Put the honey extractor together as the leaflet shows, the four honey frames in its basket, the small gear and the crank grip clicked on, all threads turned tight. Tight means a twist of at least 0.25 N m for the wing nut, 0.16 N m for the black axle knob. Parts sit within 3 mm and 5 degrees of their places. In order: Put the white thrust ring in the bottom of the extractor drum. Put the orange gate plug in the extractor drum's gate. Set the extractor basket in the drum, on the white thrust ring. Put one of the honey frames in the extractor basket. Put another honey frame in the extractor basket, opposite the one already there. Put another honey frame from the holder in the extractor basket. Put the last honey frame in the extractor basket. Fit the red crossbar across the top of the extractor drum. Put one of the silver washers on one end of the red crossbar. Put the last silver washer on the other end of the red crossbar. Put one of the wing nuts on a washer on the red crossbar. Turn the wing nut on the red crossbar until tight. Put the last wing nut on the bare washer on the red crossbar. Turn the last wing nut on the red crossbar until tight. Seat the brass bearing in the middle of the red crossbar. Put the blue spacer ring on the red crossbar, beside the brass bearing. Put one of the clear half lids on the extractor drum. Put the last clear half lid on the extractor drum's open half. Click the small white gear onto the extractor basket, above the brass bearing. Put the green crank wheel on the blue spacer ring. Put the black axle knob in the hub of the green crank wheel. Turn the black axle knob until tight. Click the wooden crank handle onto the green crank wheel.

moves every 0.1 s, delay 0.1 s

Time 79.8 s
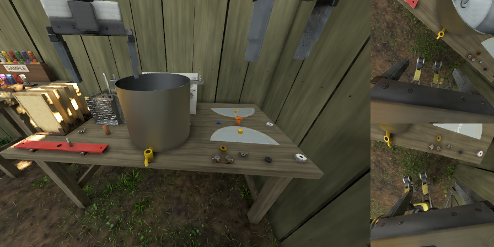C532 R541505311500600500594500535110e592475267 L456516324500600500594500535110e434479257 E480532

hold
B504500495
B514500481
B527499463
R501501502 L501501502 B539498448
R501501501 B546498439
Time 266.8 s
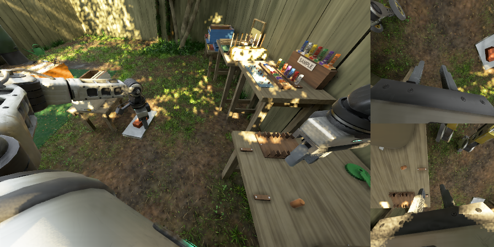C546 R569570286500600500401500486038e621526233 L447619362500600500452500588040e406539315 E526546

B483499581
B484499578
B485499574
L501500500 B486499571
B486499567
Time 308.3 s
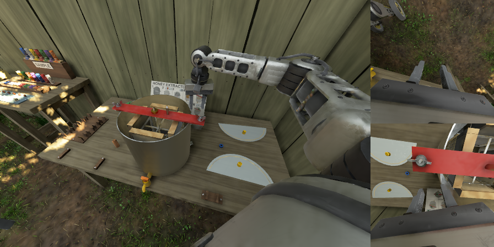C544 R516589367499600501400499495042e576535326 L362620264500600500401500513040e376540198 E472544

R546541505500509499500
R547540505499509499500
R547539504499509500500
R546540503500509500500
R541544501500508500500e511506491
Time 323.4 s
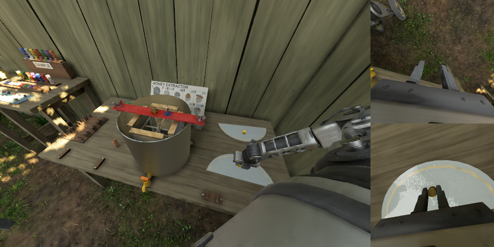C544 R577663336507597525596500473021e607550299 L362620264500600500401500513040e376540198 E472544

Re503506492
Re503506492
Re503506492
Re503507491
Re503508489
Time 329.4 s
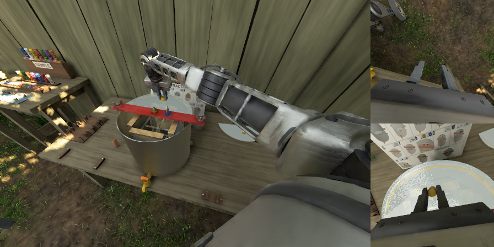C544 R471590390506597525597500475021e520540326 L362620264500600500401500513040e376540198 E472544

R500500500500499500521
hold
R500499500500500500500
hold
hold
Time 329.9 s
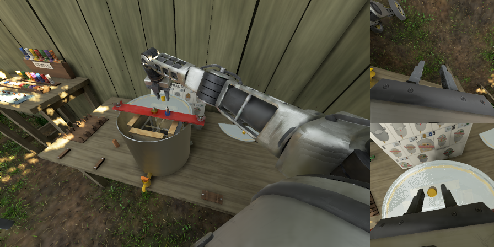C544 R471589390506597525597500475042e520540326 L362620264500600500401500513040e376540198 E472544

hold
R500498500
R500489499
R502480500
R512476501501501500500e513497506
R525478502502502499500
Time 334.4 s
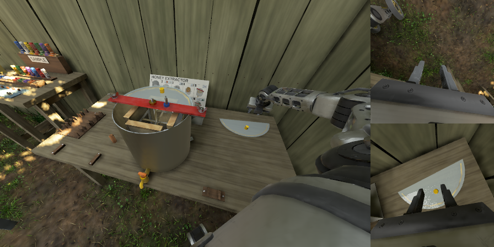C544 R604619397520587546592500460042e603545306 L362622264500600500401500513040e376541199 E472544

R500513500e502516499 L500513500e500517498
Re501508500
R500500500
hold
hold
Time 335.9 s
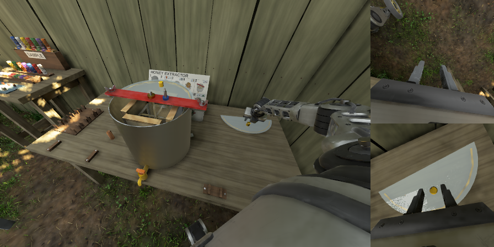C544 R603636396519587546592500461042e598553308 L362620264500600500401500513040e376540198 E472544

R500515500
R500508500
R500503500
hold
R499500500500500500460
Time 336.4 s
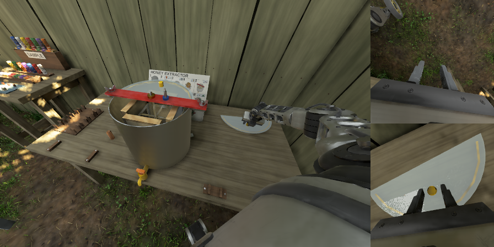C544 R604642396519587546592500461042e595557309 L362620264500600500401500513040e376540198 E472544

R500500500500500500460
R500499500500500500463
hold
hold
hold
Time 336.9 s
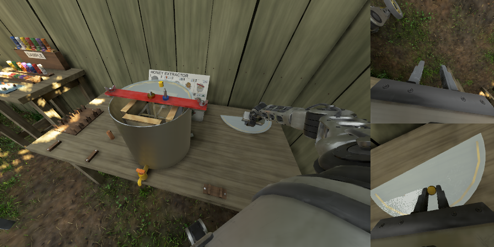C544 R603642396519587546592500461021e595557309 L362620264500600500401500513040e376540198 E472544

hold
hold
R501499500
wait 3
R500488500
R500475500
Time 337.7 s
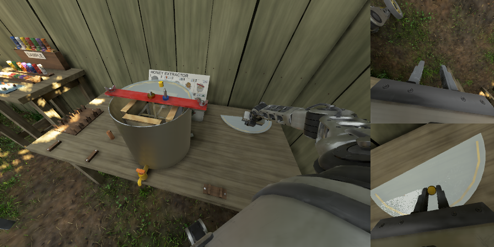C544 R603642396519587546592500461021e595557309 L362620264500600500401500513040e376540198 E472544

R500460500
R498450499
R496444498500501500500
R493443496
R490444494
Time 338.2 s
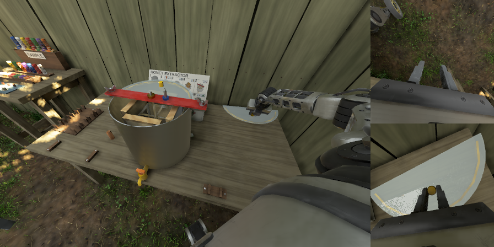C544 R602617396520587546592500460021e604545305 L362620264500600500401500513040e376540198 E472544

R487445492500501500500
R482446490
R478449487500502500500
R473453484500502500500
R467457481500502500500
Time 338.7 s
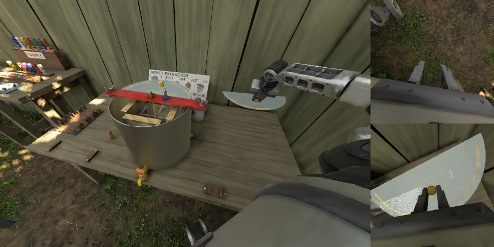C544 R593589390521586545591500458021e610533299 L362620264500600500401500513040e376540198 E472544

R462463479500503500500
R459468478500503500500
R456472477500503501500
R454474476500503501500
R452475477500503500500
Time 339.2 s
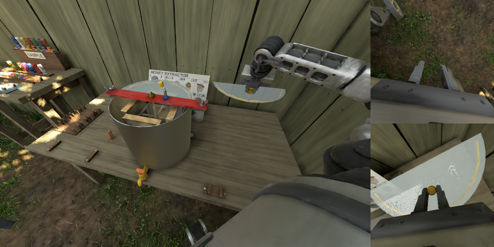C544 R573571378523586544588500453021e609532300 L362620264500600500401500513040e376540198 E472544

R452476478500504500500
R452475479500504500500
R453475480500503500500e467504531
R459478483500502501500e474487524
R467481487500502501500e482472517
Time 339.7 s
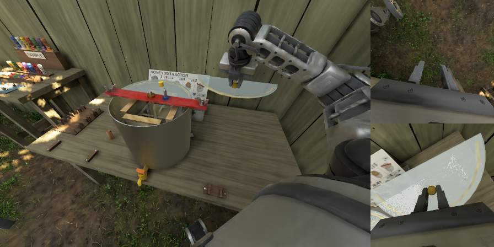C544 R548558367527586543585500448021e596538314 L362620264500600499401500513040e376540198 E472544

R471482489e484467513 Le500500500
R466480488500501500500e478462513
R458475485500502500500e470458514
R454472483500502500500e463457513
R452473483500502500500e459459510
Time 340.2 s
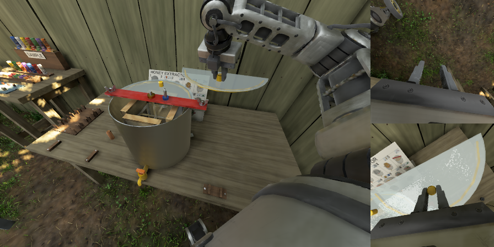C544 R529547359528587542583500444021e584520322 L362620264500600499401500513040e376540198 E472544

R451475483e457461506
R450478483e456462501
R449481483e454462496
R447484483e453462490
R447489483500498501500e452464485
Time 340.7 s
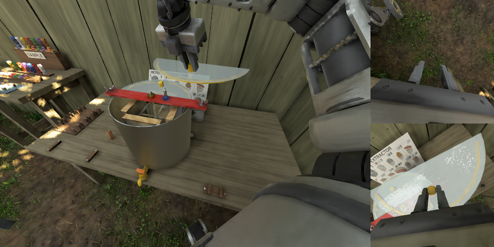C544 R502535350529587541582500443021e560499324 L362620264500600500401500513040e376540198 E472544

R446494482500497500500e451468481
R447501482500497500500e450476480
R447507482500496501500e451490485
R449515483501496501500e454504491
R453525484500496500500e456512494
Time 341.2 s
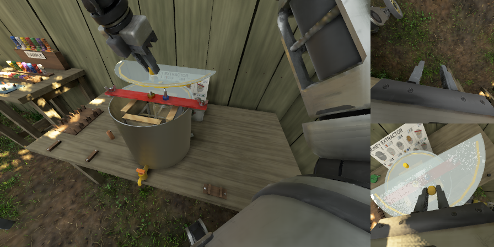C544 R474535340526587542585500447021e534485315 L362620264500600500401500513040e377540198 E472544

R461535487500496500500
R472543491500497500500
R484541495
R493532498
R499519499
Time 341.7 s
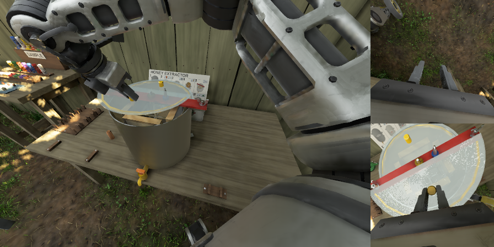C544 R458555335525587543587500451021e516494314 L362620264500600500401500513040e377540198 E472544

R500507499500499500500
hold
R500499500
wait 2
R500499500501500500500
hold
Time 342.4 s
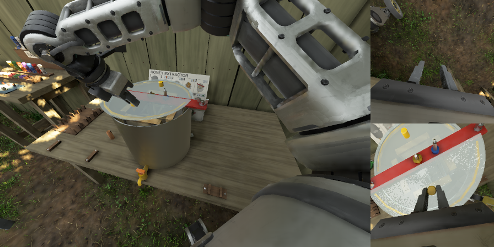C544 R458558335524587543588500452021e515496315 L362620264500600500401500513040e376540198 E472544

R500500499
hold
hold
R501506503
R501512506
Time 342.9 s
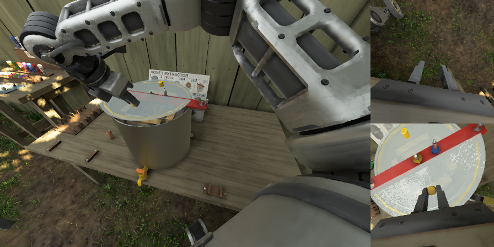C544 R458558335524587544588500452021e515496315 L362620264500600500401500513040e376540198 E472544

R501515507
R501514506501499500500
R501512503
R500510501
R500509500
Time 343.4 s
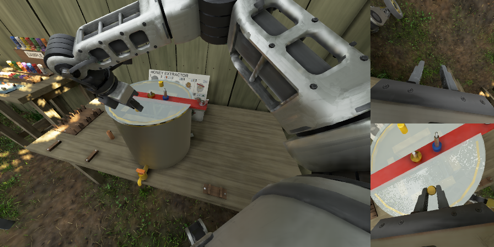C544 R458566338524586545588500453021e515499317 L362620264500600500401500513040e376540198 E472544

R500509499
R500505499
hold
hold
R500500500500500500521
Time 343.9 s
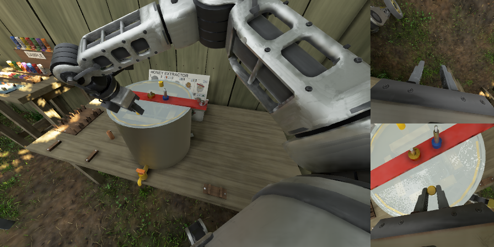C544 R458569338524586545588500453021e514501317 L362620264500600500401500513040e376540198 E472544

hold
hold
hold
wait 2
R500494500
R500485500
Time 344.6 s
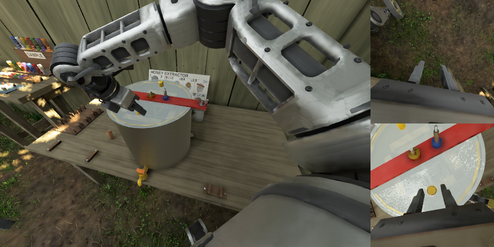C544 R458569338524586545588500453042e514501317 L362620264500600500401500513040e376540198 E472544

R504478497499503500512
R512477490499508500500
R525483480498517501500
R539495469497526502500e522486502
R549505462497533503500
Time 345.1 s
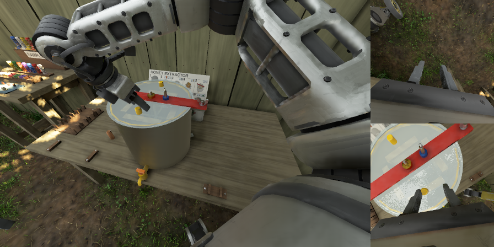C544 R466559332530588538578500438054e518496317 L362620264500600500401500513040e377540198 E472544

R552511460497536504500
R552513460497536504500
R552512460497535503500e538494506
R550512460498532503500
R547512461499527503500
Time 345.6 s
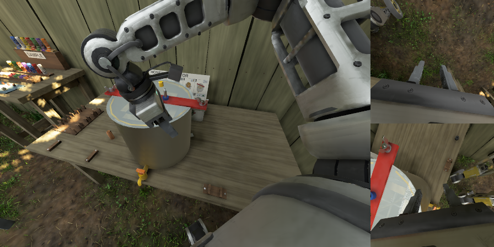C544 R493565311539591511526500403054e536492320 L362620264500600500401500513040e376540198 E472544

R540512467499519502500
R529510477499511500500
R517507486
R507504494
hold
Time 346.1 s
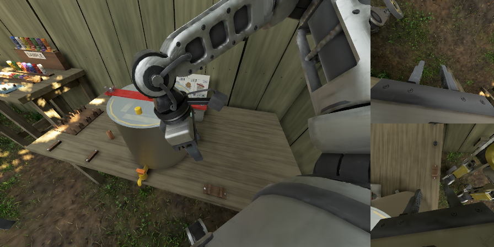C544 R509569298539592501502500400054e550491321 L362620264500600500401500513040e376540198 E472544

hold
hold
R499498500e500496499 L500498500
R500492500e500490499 L500492500e500491500
R500483500e501483499 L500483500e500483500
R500477500e502479499 L500476500e500479499
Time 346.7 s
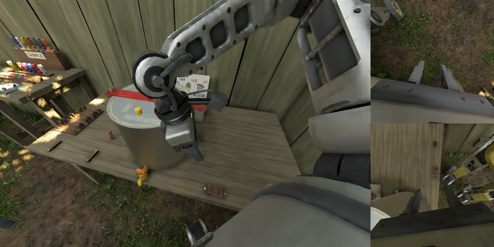C544 R509569298539592501503500400054e550491321 L362620264500600499401500513040e377540198 E472544

R500476500e502479499 L500476500e500480499
R500479500e502480500 L500479500e500481500
R500481500e501481500 L500481500e500481500
R500483500e500482500 L500483500e500482500
R500483500e500482500 L500483500e500483500
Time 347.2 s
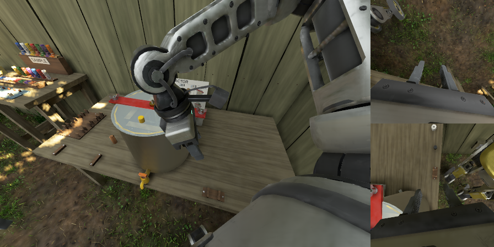C544 R509568298539592501503500400054e551490320 L362618264500600500401500513040e376539198 E472544

R500484500e500482501 L500484500e500483501
R500488500e498484502 L500488500e500483502
Re498491502
hold
hold
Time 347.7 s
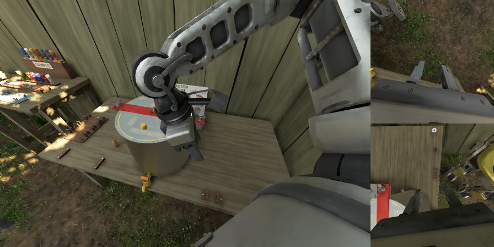C544 R509570298539592501503500400054e550491321 L362620264500600500401500513040e376540198 E472544

hold
hold
R504509499 L500500500
R509521498500501501500
R515535497
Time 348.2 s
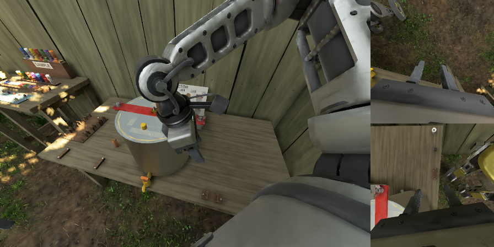C544 R510571298539592501503500400054e550491321 L362620264500600500401500513040e376540198 E472544

R521546496500501502500
R524554494500502503500
R525556492500503504500e513542516
R525556491500504505500e525560516
R525555490500505506500e539571510
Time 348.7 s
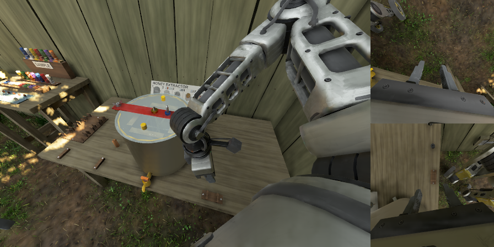C544 R522599294534594499498500400054e553506328 L362620264500600500401500513040e377540198 E472544

R527555490501506507500e548571498 Le500499500
R528555489501506507500e553565486
R529553488501508507500e556557474
R530552487501509507500e556545466
R534550487502511507500e551529463
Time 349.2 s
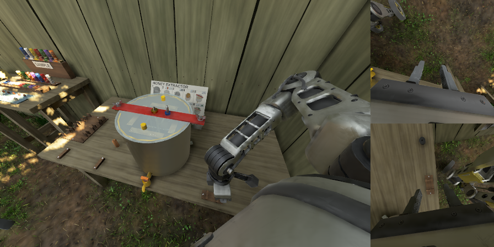C544 R537628288522597496485499401054e578542325 L362620264500600500401500513040e376540198 E472544

R538547486502513506500e543516464
R542542485502515505500e536505468
R546538485501518503500e532499470
R551531485500520501500
R556523485500522500500
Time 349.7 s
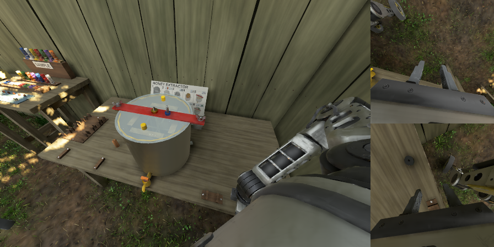C544 R559652281513599494458500409054e600550307 L362620264500600500401500513040e376540198 E472544

R558515486499524499500
R560508487497525497500
R561501490496525496500
R562494493496523496500
R561489500496519497500
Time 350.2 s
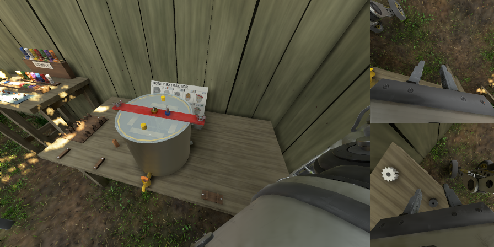C544 R592657274513598484423499437054e612539295 L362620264500600500401500513040e376540198 E472544

R558486506496514497500
R550488514
R540494518
R524505514500499500500
R510514507500498500500
